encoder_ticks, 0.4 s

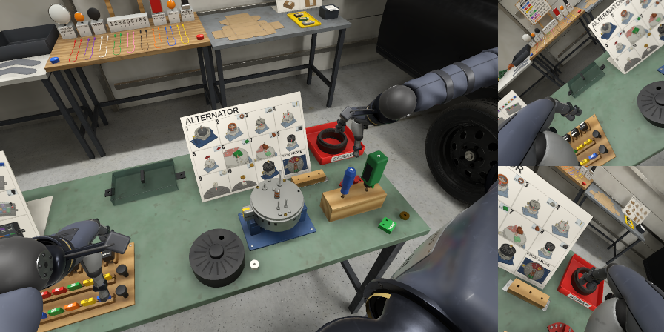R joints 105 66 -115 136 47 -82 101, 455 -272 252, 3 1 -100, 91 -41 2, 91, tips 15 -7 124, 24 99 126, 6 100 125, -10 40 66, -21 39 60. L joints 71 92 -65 116 91 -59 5, 461 400 321, 0 0 -100, -94 34 0, 96, tips 15 12 123, 24 -106 124, 6 -106 125, -10 -40 66, -22 -39 59. Torso joints 839. Base. Camera 101 313 804, 58 -39 -71, -59 -81 -4
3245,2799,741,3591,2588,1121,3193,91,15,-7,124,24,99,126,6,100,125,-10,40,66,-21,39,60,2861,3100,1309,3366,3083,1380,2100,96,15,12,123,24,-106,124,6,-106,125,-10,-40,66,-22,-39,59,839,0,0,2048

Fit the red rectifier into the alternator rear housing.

3262,2919,739,3575,2612,1295,2905,52,15,15,124,24,78,125,6,80,125,-10,40,66,-21,39,60,2860,3097,1309,3362,3082,1379,2099,96,16,11,123,24,-106,124,6,-107,125,-10,-40,65,-21,-39,59,839,0,0,2048
